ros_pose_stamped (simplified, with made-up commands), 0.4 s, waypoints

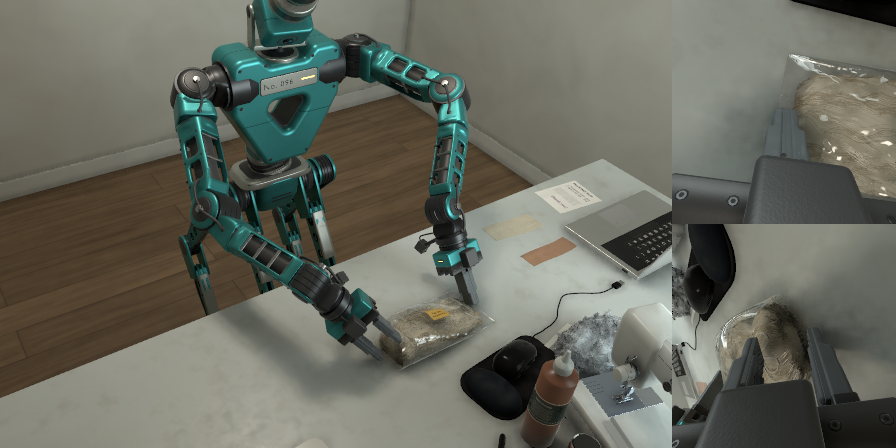R 695 -128 791, 47 57 -67, -17 -69 -71, 42. L 669 127 769, 58 6 -81, 10 -100 0, 0. Camera 1360 -749 1784, -64 46 -61, 55 83 5
right_pose: {position: {x: 0.6952, y: -0.1277, z: 0.7907}, orientation: {x: -0.897, y: 0.173, z: -0.195, w: 0.356}}
right_gripper: {position: 0.0420}
left_pose: {position: {x: 0.6689, y: 0.1274, z: 0.7687}, orientation: {x: -0.951, y: -0.047, z: -0.306, w: 0.016}}
left_gripper: {position: 0.0000}

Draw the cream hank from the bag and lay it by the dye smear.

right_pose: {position: {x: 0.6957, y: -0.1132, z: 0.7824}, orientation: {x: -0.898, y: 0.167, z: -0.193, w: 0.357}}
right_gripper: {position: 0.0349}
left_pose: {position: {x: 0.6681, y: 0.1275, z: 0.7608}, orientation: {x: -0.952, y: -0.047, z: -0.301, w: 0.016}}
left_gripper: {position: 0.0001}
